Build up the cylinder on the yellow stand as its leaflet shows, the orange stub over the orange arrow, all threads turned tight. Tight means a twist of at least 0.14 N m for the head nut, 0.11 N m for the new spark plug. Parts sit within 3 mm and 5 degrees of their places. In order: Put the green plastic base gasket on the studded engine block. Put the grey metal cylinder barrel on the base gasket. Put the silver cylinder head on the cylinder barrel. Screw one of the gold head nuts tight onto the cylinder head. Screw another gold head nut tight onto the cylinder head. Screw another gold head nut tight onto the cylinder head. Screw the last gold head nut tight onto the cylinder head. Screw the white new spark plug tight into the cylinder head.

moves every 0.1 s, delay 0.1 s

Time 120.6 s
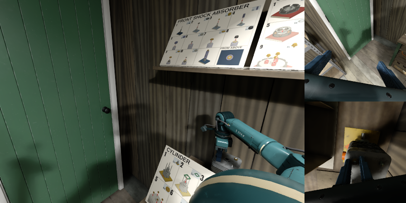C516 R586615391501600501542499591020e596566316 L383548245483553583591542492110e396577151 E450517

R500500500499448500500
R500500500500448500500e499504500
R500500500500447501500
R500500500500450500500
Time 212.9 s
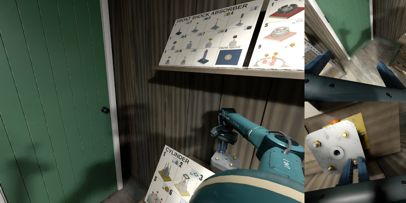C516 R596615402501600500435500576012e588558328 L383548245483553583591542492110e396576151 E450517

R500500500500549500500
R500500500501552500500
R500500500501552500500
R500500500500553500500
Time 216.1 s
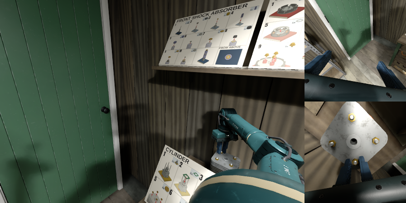C516 R596615402500600500401500483020e588563327 L383548245483553583591542492110e396576151 E450517

R500500500500496500500
R500500500500477500500
R500500500500458500500
R500500500500449500500
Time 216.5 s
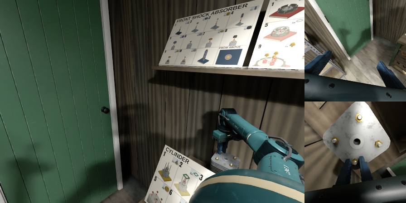C516 R596615402500600500408500460020e588563327 L383548245483553583591542492110e396576151 E450517

R500500500500447500500
R500500500500447500500
R500500501500447500500
R500500501500447500500
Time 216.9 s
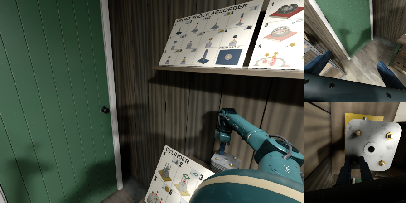C516 R596615402500600500465500406020e588562327 L383548245483553583591542492110e396576151 E450517

R500500500500447500500
R500499500500447500500
R500499500500448500500
R500500500500448500500
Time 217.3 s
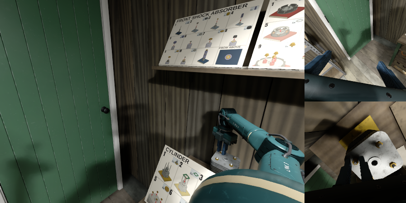C516 R596615402500600500543500410020e588560327 L383548245483553583591542492110e396576151 E450517

R500501500500447500500
R500500500500447500500
R500500500500447500500
R500500500500447500500
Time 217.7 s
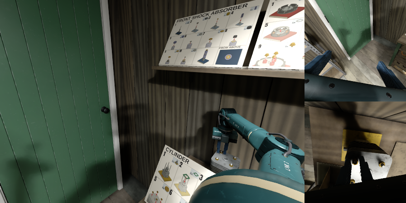C516 R596615402500600500591500459020e588560327 L383548245483553583591542492110e396576151 E450517

R500500500500447500500
R500500500500448500500
R500500500500447500500
R500500500500447500500
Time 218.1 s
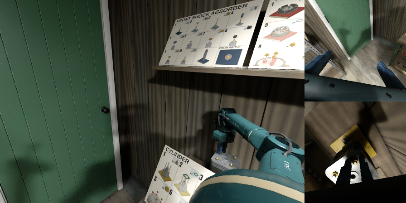C516 R596615402501600500588499547020e589559327 L383548245483553583591542492110e396576151 E450517

R500500500500447500500
R500500500500448500500
R500500500499448500500
R500500500499447500500
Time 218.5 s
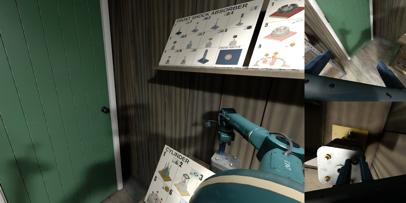C516 R596615402501600501528499596020e589559327 L383548245483553583591542492110e396576151 E450517

R500500500500447500500
R500500500500447500500
R500500499500451500500
R500500500500470500500
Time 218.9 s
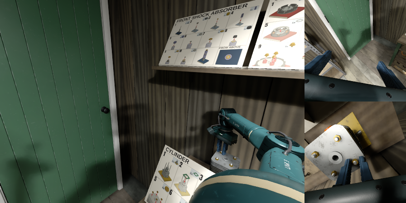C516 R596615402501600500450500587020e589558327 L383548245483553583591542492110e396576151 E450517

R500500500499489500500
R500500500
R500500500500500500480
hold
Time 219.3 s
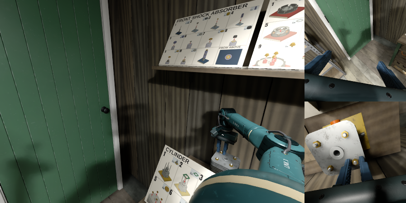C516 R596615402501600500435501576020e589558328 L383548245483553583591542492110e396576151 E450517

hold
hold
R500500500500504500500
R500500500500523500500
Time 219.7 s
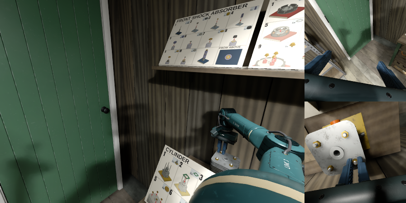C516 R596615402500600500436500577012e589558327 L383548245483553583591542492110e396576151 E450517

R500500500500542500500
R500500500500551500500
R500500500500553500500
R500500500500553500500e500499499
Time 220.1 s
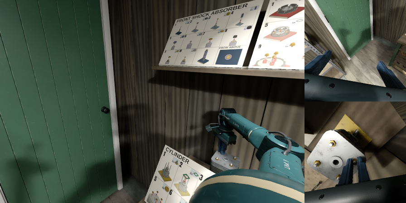C516 R596615402500600500483500599012e588559327 L383548245483553583591542492110e396576151 E450517

R500500500501553500500
R500500500500553500500
R500500500500553500500
R500500500500552499500
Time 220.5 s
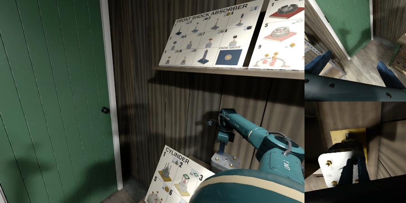C516 R596616402500600500568500574012e588559327 L383548245483553583591542492110e396576151 E450517

R500500500500552499500
R500500500500553500500
R500500500500554500500
R500500500500553499500
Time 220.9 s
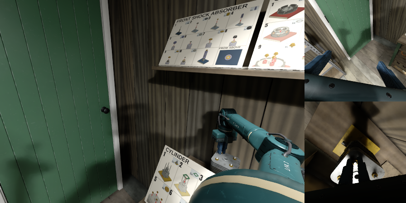C516 R596616402500600500600500503012e588560327 L383548245483553583591542492110e396576151 E450517

R500500500500553500500
R500500500500553500500
R500500500500553499500
R500500500500553499500
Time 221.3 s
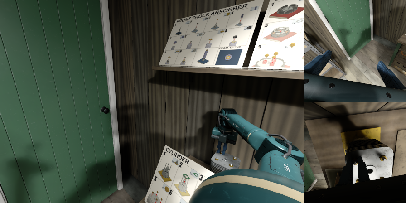C516 R596616402500600500571500429012e588561327 L383548245483553583591542492110e396576151 E450517

R500500500500553500500
R500500500500553500500e501497499
R500500500500553500500
R500500500500552500500
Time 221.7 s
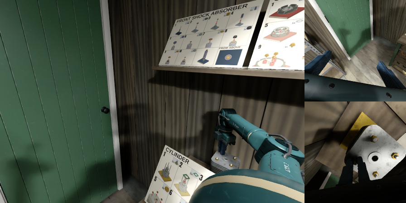C516 R596616402500600500498500400012e588561327 L383548245483553583591542492110e396576151 E450517

R500500500500552500500
R500500500500553500500
R500500500500553500500
R500500500500552500500
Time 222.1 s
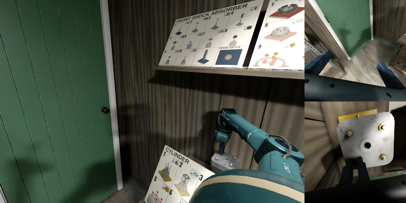C516 R596616402500600500427500432012e588561327 L383548245483553583591542492110e396576151 E450517

R500500500500549500500
R500500500500531500500
hold
hold
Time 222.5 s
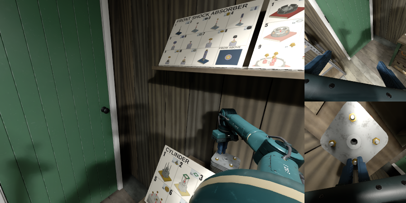C516 R596616402500600500402500482012e588562327 L383548245483553583591542492110e396576151 E450517

hold
R500500500500500500510
R500500500500500500508
hold
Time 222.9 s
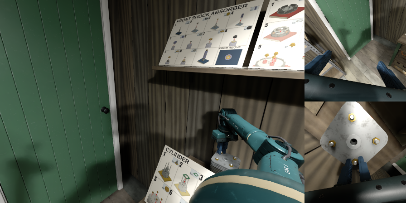C516 R596616402500600500402500483021e588562327 L383548245483553583591542492110e396576151 E450517

hold
R500500500500488500500
R500500500500467500500
R500500500500452500500
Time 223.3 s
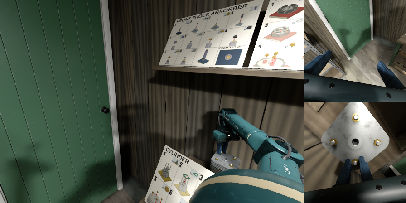C516 R596616402500600500405500468020e588562327 L383548245483553583591542492110e396576151 E450517

R500500500500448500500
R500500500500447500500
R500500500500447500500
R500500500500447500500
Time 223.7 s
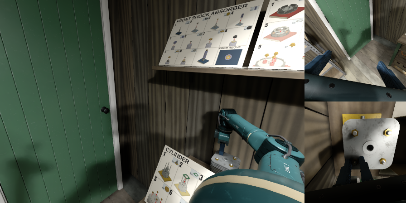C516 R596616402500600500456500410020e588561327 L383548245483553583591542492110e396576151 E450517

R500499501500447500500
R500499501500447500500
R500500500500447500500
R500501500500448500500
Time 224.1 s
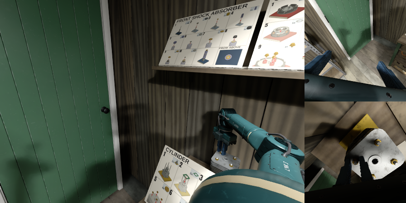C516 R596616402500600500534500406020e588560328 L383548245483553583591542492110e396576151 E450517

R500500500500447500500
R500500500500447500500
R500500500500448500500
R500500500500448500500
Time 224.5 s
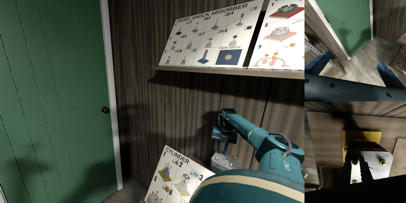C516 R596616402501600500591500460020e588560327 L383548245483553583591542492110e396576151 E450517

R500500500500447500500
R500500500500447500500
R500500500500447500500
R500500500500447500500
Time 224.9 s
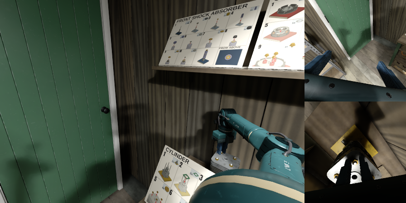C516 R596616402501600501593499538020e589559327 L383548245483553583591542492110e396576151 E450517

R500500500499447500500
R500500500499447500500
R500500500500447500500
R500500500500447501500
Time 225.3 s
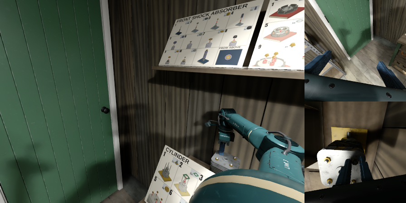C516 R596616402501600500537500593020e588559328 L383548245483553583591542492110e396576151 E450517

R500500499500448500500
R500500500500447500500
R500500500500447500500
R500500500500459500500
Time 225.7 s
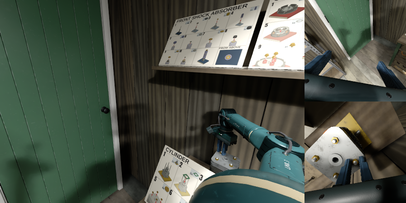C516 R596616402500600500459500591020e589559327 L383548245483553583591542492110e396576151 E450517

R500500500500481500500
R500500500499496500500
R500500500
R500500500500500500480
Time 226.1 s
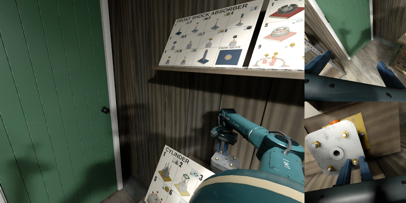C516 R596616402500600500436500577020e589558327 L383548245483553583591542492110e396576151 E450517

hold
hold
hold
R500500500500512500500
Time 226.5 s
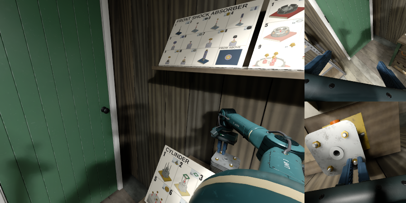C516 R596616402500600500436500576012e589558327 L383548245483553583591542492110e396576151 E450517

R500500500500533500500
R500500500500548500500
R500500500500553500500
R500500500500553500500
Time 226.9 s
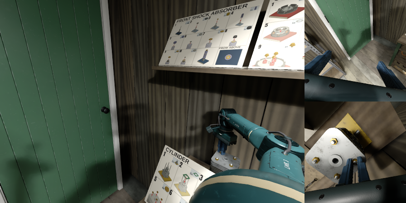C516 R596616402500600500473500596012e588558327 L383548245483553583591542492110e396576151 E450517

R500500500500553500500
R500500500500553499500
R500500500500553499500
R500500500500553500500
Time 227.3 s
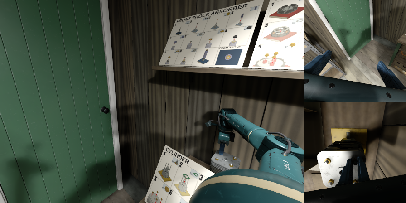C516 R596616402500600500560500580012e588559327 L383548245483553583591542492110e396576151 E450517

R500500500500552500500e500500499
R500500500500553500500
R500500500500553499500
R500500500500553499500
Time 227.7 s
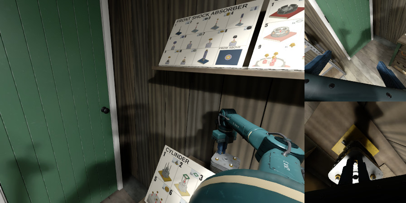C516 R596616402500600500599500513012e588560328 L383548245483553583591542492110e396576151 E450517

R500500500500553500500
R500500500501553500500
R500500500500553500500
R500500500500553500500
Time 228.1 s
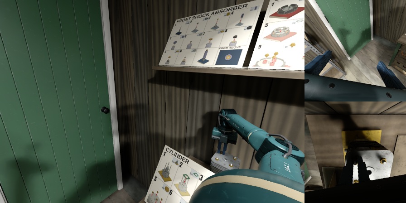C516 R596616402500600500584500446012e588561327 L383548245483553583591542492110e396576151 E450517

R500500500500553500500
R500500500500553500500
R500500500500552499500
R500500500500553500500e501498499
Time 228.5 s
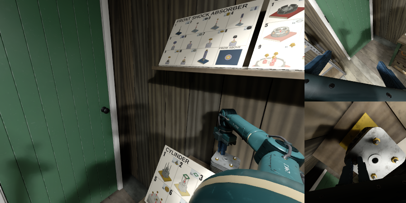C516 R596616402500600500509500400012e588562327 L383548245483553583591542492110e396576151 E450517

R500500500500553500500
R500500500500553500500
R500500500500553500500
R500500500500553500500
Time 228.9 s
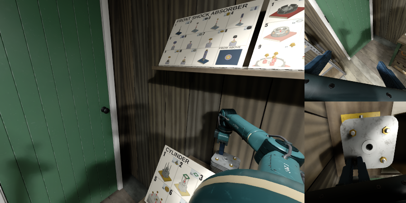C516 R596616402500600500442500419012e588561327 L383548245483553583591542492110e396576151 E450517

R500500500500553500500
R500500500500541500500
R500500500500519500500
R500500500500505500500
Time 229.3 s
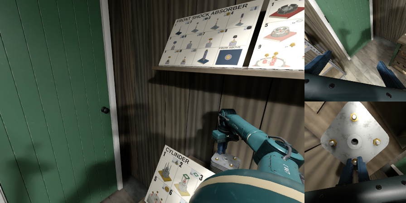C516 R596616402500600500402500481012e588562327 L383548245483553583591542492110e396576151 E450517

hold
hold
R500500500500500500510
R500500500500500500508
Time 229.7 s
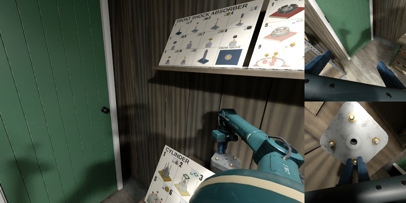C516 R596616402500600500402500483014e588562327 L383548245483553583591542492110e396576151 E450517

hold
hold
R500500500500488500500
R500500500500466500500
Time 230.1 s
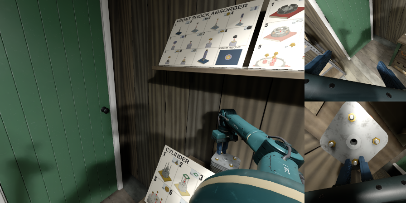C516 R596616402500600500402500480020e588562327 L383548245483553583591542492110e396576151 E450517

R500500500500452500500
R500500500500448500500
R500500500500447500500
R500499500500446500500
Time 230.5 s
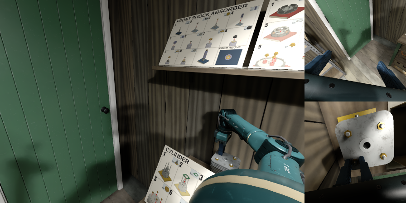C516 R596616402501600500430501428020e588562327 L383548245483553583591542492110e396576151 E450517

R500500500500447500500
R500500500500447500500
R500500500500447500500
R500500501500448500500
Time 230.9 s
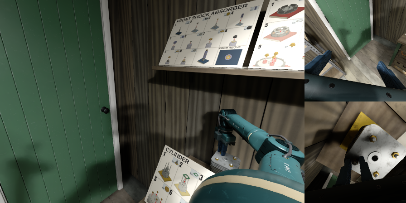C516 R596616402500600500505500400020e588561327 L383548245483553583591542492110e396576151 E450517

R500500501500447500500
R500500500500448500500
R500500500500447500500
R500500500500447500500
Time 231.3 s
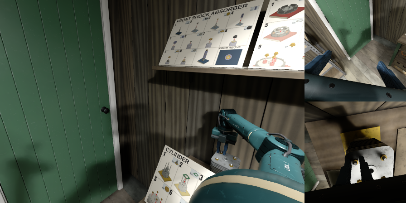C516 R596616402500600500581500441020e588560327 L383548245483553583591542492110e396576151 E450517

R500500500500447500500
R500500500500447500500
R500500500500447500500
R500500500500448500500
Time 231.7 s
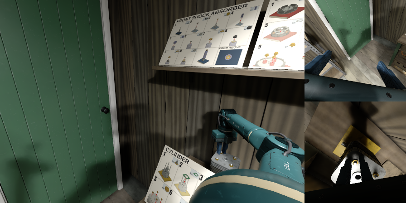C516 R596616402500600500598500519020e588559327 L383548245483553583591542492110e396576151 E450517

R500500500500448500500
R500500500500448500500
R500500500500447500500
R500500500500447500500
